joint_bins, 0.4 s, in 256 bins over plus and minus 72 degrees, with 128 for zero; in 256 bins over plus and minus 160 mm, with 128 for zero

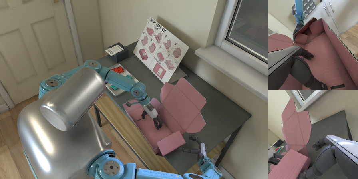R joints 85 44 -129 63 -147 -49 -49, 544 -208 49, -23 92 -30, 97 19 -17, 89, tips 15 -5 124, 21 99 125, 5 99 125. L joints 77 28 -92 86 88 -41 -27, 497 25 16, 1 -2 -100, -20 98 -2, 95, tips 16 7 123, 22 -103 125, 4 -104 125. Torso joints 285. Base. Camera -59 -551 1173, 41 54 -74, 80 -61 0

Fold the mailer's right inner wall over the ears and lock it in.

130 122 124 123 126 122 140 236 128 128 129 128 128 128 128 128 128 128 128 128 128 128 128 128 248 128 128 128 128 128 128 128 128 128 128 128 128 128
